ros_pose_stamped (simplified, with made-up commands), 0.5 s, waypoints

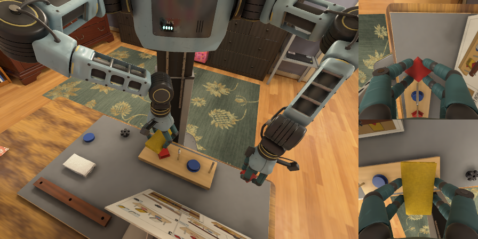R 344 -86 157, 0 -1 -100, -57 -82 1, 51, tips 19 -34 131, 19 34 131, -19 33 131, -19 -34 131. L 488 212 138, 1 0 -100, 88 -47 0, 16, tips 19 15 130, 19 -17 131, -19 -17 131, -19 16 131. Base. Camera 720 -85 651, -68 11 -72, 8 99 8
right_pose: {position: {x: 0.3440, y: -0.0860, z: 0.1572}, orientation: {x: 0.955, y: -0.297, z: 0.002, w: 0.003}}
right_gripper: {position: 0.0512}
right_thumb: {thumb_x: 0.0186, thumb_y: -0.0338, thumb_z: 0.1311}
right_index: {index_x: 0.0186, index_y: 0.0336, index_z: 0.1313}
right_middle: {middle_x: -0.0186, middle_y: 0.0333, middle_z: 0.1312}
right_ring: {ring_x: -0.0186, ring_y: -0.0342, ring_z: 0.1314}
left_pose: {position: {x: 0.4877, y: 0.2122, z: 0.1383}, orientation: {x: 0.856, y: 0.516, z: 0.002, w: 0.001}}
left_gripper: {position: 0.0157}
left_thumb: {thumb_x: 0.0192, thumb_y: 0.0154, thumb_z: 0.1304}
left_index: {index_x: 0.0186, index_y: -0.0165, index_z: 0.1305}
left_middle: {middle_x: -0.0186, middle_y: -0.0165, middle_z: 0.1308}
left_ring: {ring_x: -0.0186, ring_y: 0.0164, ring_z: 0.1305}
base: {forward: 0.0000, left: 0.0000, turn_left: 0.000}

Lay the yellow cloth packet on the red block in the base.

right_pose: {position: {x: 0.3357, y: -0.0723, z: 0.1477}, orientation: {x: 0.971, y: -0.239, z: -0.001, w: 0.000}}
right_gripper: {position: 0.0364}
right_thumb: {thumb_x: 0.0186, thumb_y: -0.0263, thumb_z: 0.1304}
right_index: {index_x: 0.0186, index_y: 0.0204, index_z: 0.1292}
right_middle: {middle_x: -0.0186, middle_y: 0.0208, middle_z: 0.1292}
right_ring: {ring_x: -0.0186, ring_y: -0.0218, ring_z: 0.1295}
left_pose: {position: {x: 0.4877, y: 0.2118, z: 0.1385}, orientation: {x: 0.856, y: 0.516, z: 0.003, w: 0.001}}
left_gripper: {position: 0.0006}
left_thumb: {thumb_x: 0.0188, thumb_y: 0.0093, thumb_z: 0.1283}
left_index: {index_x: 0.0186, index_y: -0.0050, index_z: 0.1258}
left_middle: {middle_x: -0.0186, middle_y: -0.0037, middle_z: 0.1259}
left_ring: {ring_x: -0.0186, ring_y: 0.0047, ring_z: 0.1258}
